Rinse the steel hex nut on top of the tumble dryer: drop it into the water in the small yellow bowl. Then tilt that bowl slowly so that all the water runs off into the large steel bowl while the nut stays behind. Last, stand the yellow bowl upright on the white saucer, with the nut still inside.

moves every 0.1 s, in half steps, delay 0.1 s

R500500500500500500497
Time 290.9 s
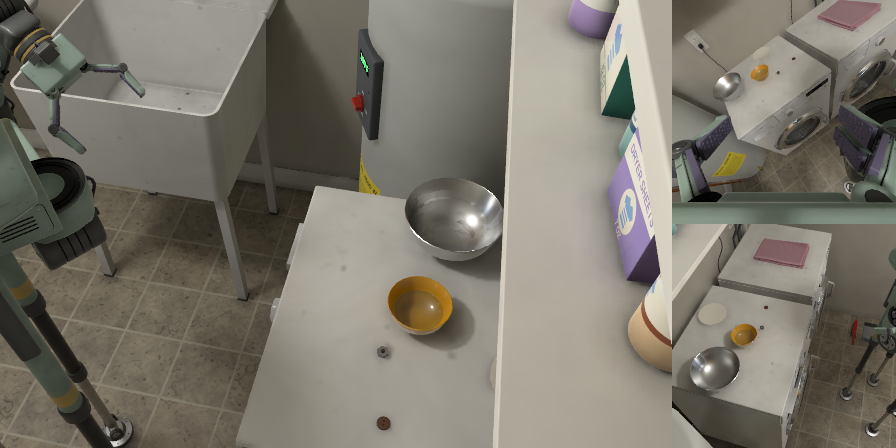C550 R410672450569560461434532432120e324711498

R512506501500498502500
R528514500500496504492
R548522499499494508500
R562530498497492510491
R579538496497490512500
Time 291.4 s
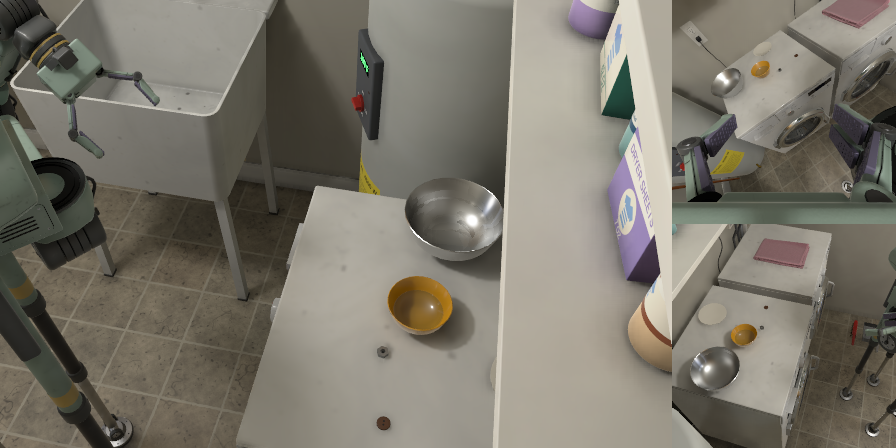C550 R418676449568564463435528430109e327707500

R591544494497488512488
R601548491499486514500e528430508
R603552489499484516488
R601550487497484516500
R599552483497484516500
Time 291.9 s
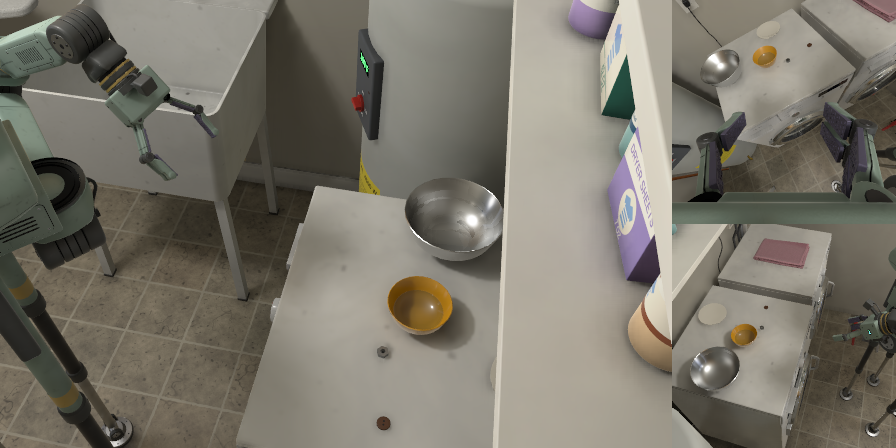C550 R443688447562572469440518422089e336689502

R575540485497488510500e556436506
R535518490500494504500e548492523
R506502498e545536537
Re549548540
R506502498500498500493e556540536
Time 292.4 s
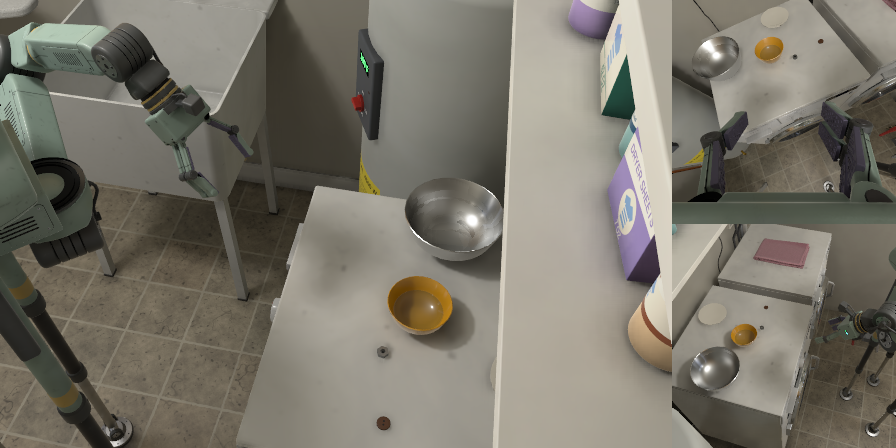C550 R453693445560575472444514419090e349687509

R537520489500494506500e563498522
R572540479499488512486e572448505
R590552468497484516500e585422492
R593554462497484518489e612438498
R589552458497484516500e642476506
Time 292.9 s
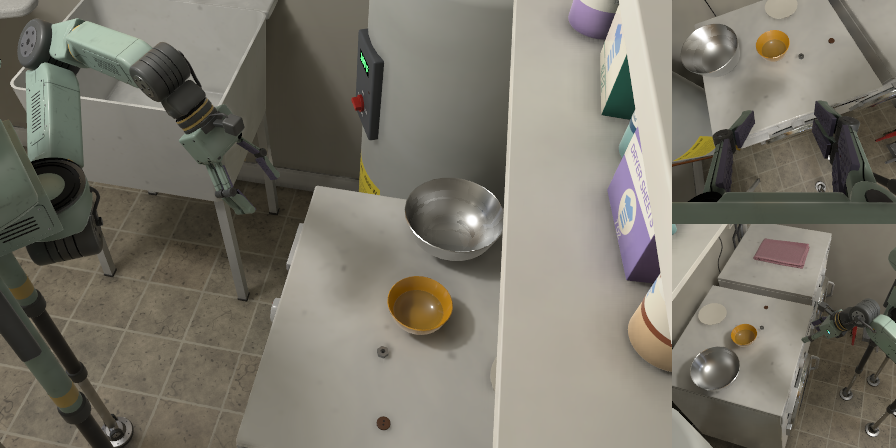C550 R470703439554581476451507413071e370677511

R590554450497484516487e664500504
R586556444497484516500e667518494
R581554438499484518488e666528484
R575554433499484516500e645514466
R573554427497484516488e630502451
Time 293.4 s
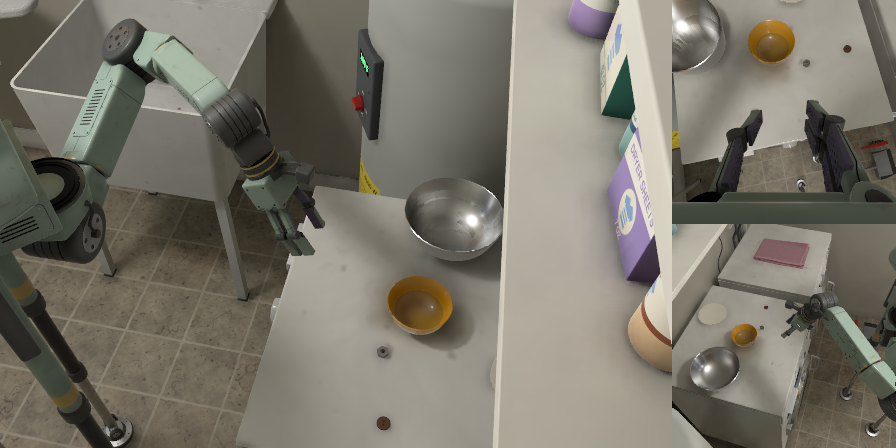C550 R491717424543588481463498407051e412681507

R569552427497484516500e616498442
R569552427497484516488e615512438
R569554427497484516500e609518431
R567556429497484516492e595518431
R560560440497488512500
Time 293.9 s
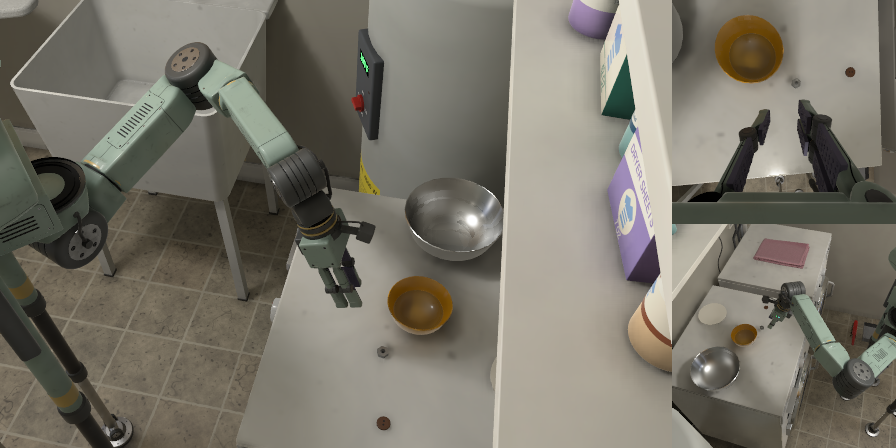C550 R509731404532593484477491403032e441683490

R551564453497492508500
R536556470498494504500
R519542483
R508522497
hold
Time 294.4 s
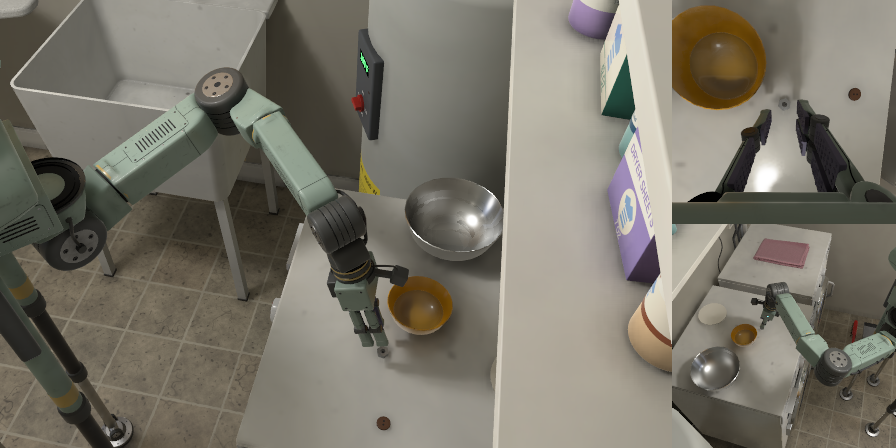C550 R517743397529595484482489402032e450688483

hold
R500500500
hold
R502502498500498500500
R502506498500494500500
R504512498500488500500
R506516496500480500500
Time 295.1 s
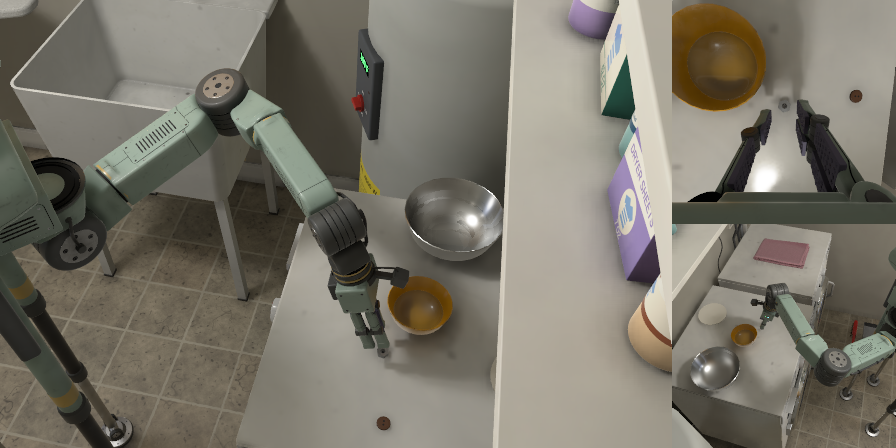C550 R517744397529594485485489402032e450688482

R508522495500474500500
R510526495500472500500
R510530497500474500500
R512530497500480500500
R510526497500488500500
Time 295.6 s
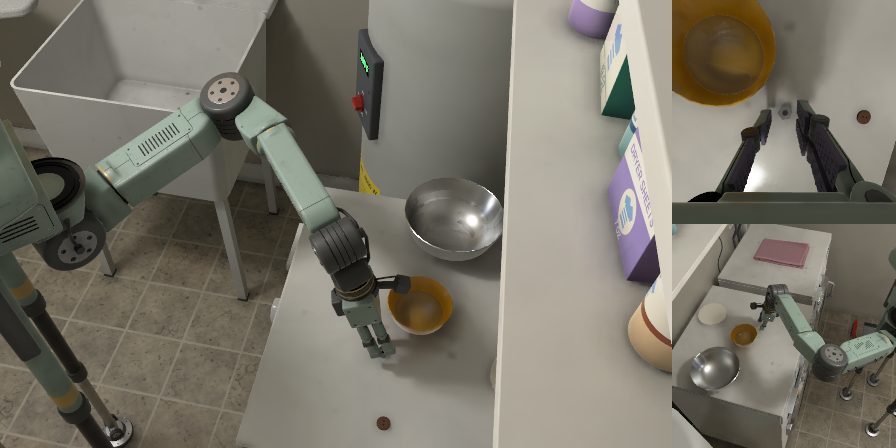C550 R519751396532594492506489401032e453688478

R508522499
R504512500500498500500
hold
R500502498
hold
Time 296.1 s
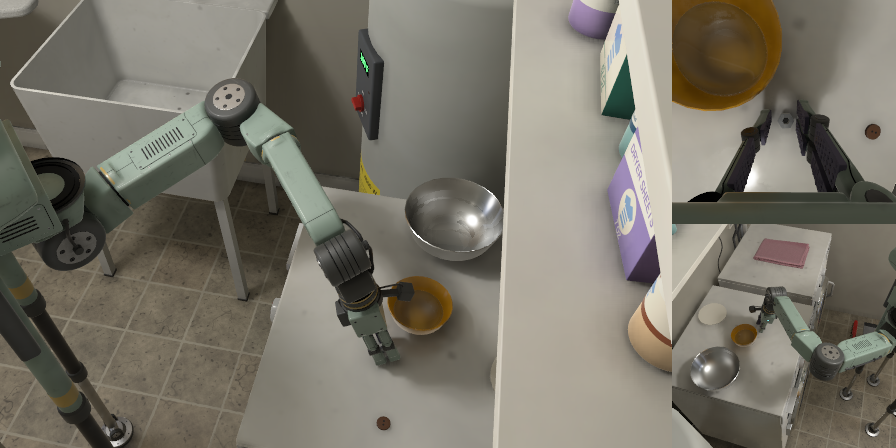C550 R521754395532595493510489401032e454689477

R500502500500500500482
hold
hold
hold
hold
hold
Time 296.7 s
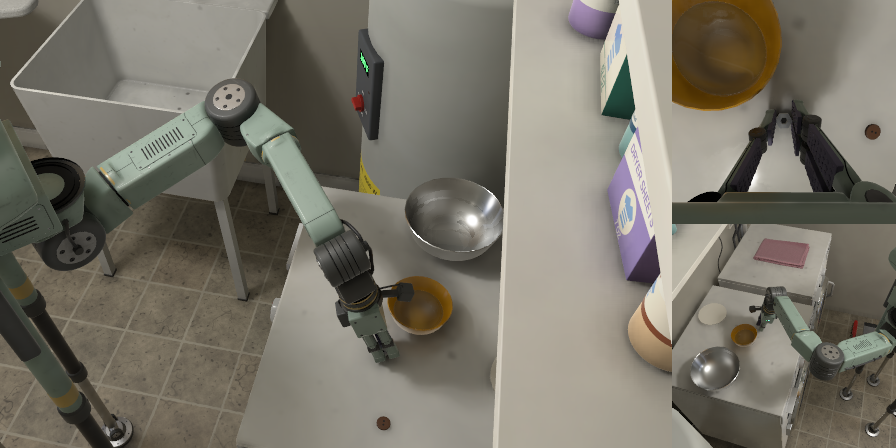C550 R521754395532594493510489401019e454689477

R500500500
R500488500500496500500
R500474500498492500500
R504452502494482502500
R507438509492472501500
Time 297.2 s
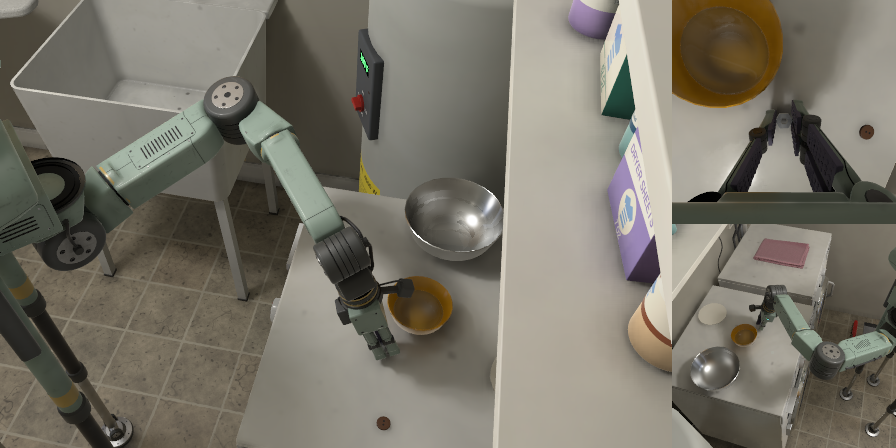C550 R521749396532594493516487402018e454687477

R515440517490466501500
R520450525488464501500
R528466536488464501500
R533476540488464501500
R537490545488464501500
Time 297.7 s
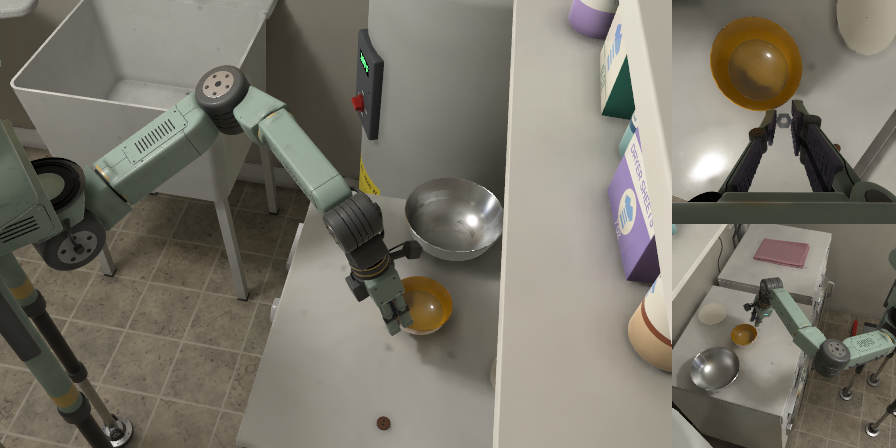C550 R527738403533594494546478414018e451683478

R539498547488462501500
R539504549490464501500
R537504547490468499500
R528504534492476499500
R519502521496484500500
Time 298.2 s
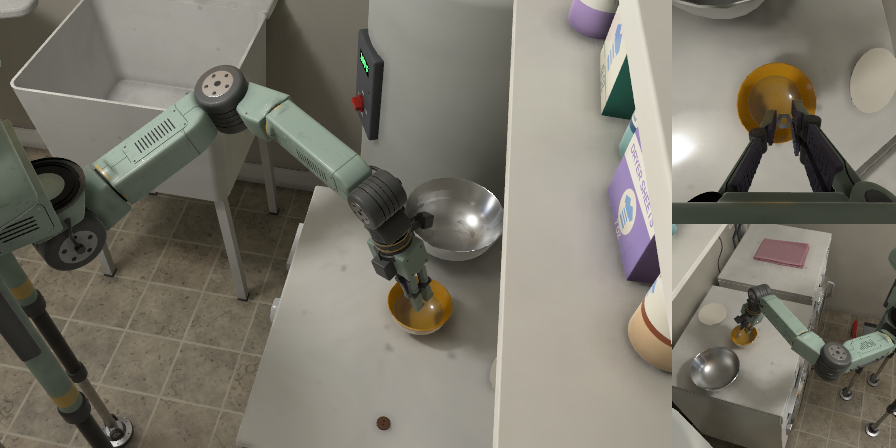C550 R536738414533594494569471433018e450685480

R509500509498492500500
hold
R500500502
hold
R500502500
R500512500
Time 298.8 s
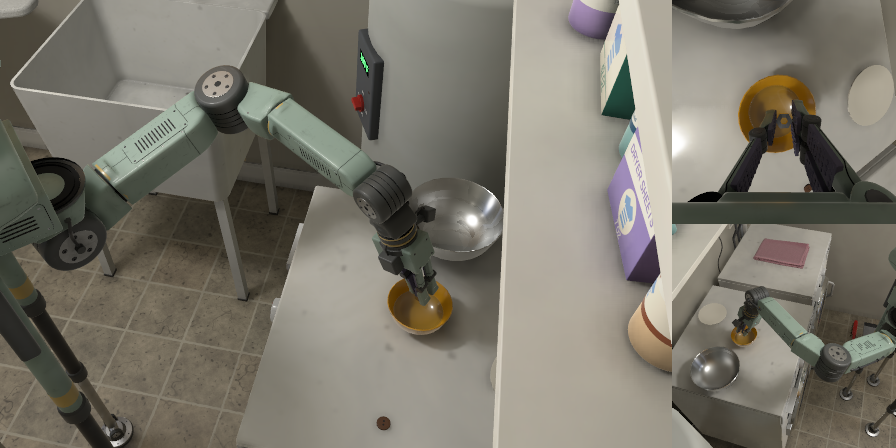C550 R537738415534594494571471436018e450685480

R500524500
R500532500
R500530500500500500513
R500518500
hold
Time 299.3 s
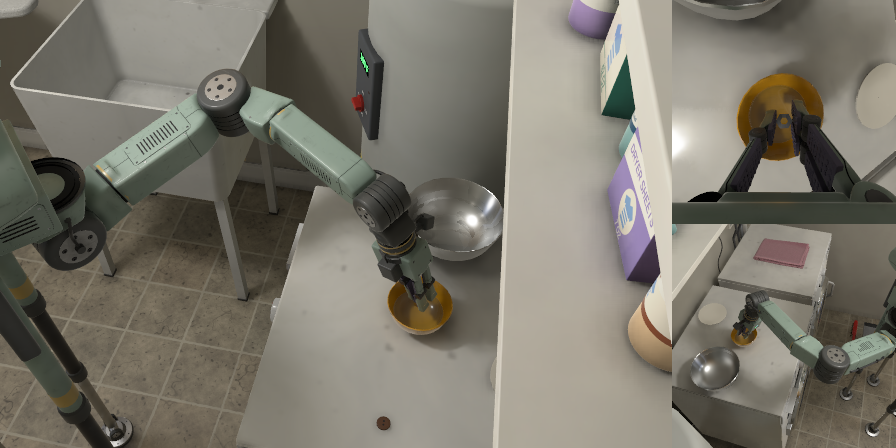C550 R537744415534594495571471436018e451688481

hold
R500500500
hold
hold
hold
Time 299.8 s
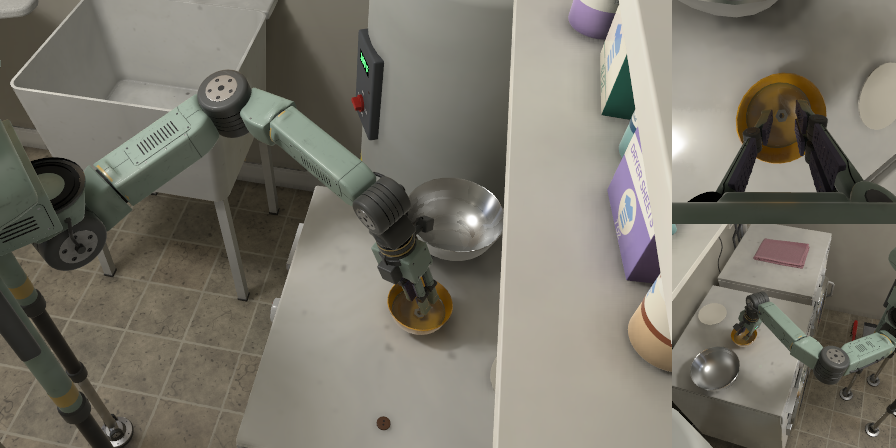C550 R537745415534594495571471436032e451688481

hold
hold
R498496500500496500500
R496492500498492500500
R490484499494484502500
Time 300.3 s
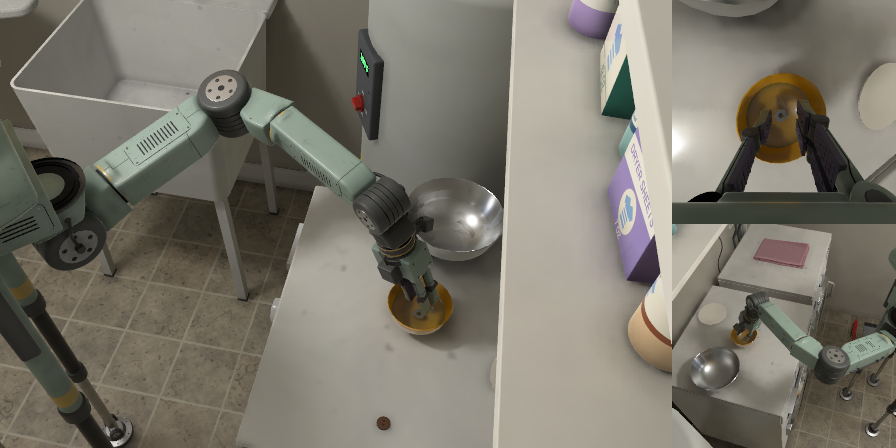C550 R537744415534594495572471437032e451687481

R486480499492476501500
R480478501492470501500
R474478500490468501500
R470482500488468501500
R466488500488466501500e483492515
